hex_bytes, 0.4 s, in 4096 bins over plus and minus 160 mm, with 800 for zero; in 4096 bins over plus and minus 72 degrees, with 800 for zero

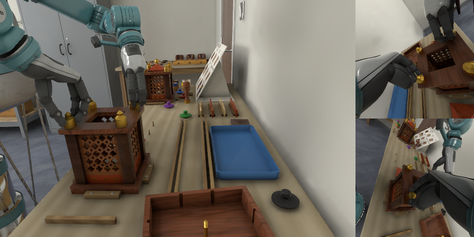R -239 153 462, 0 100 1, 58 -1 81, 15, tips 12 32 124, 24 63 125, 6 62 125. L -111 152 563, 0 100 -1, -36 1 93, 0, tips 8 -50 117, 25 -56 124, 6 -58 124. Base. Camera 1153, -2 34 94, 100 5 0

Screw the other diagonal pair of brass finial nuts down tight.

800800800800800800FEC80C7F080F8008008008078148097EE7E37E880A7FA7FEFFB7FE8088107FA80D80F805816804800800800
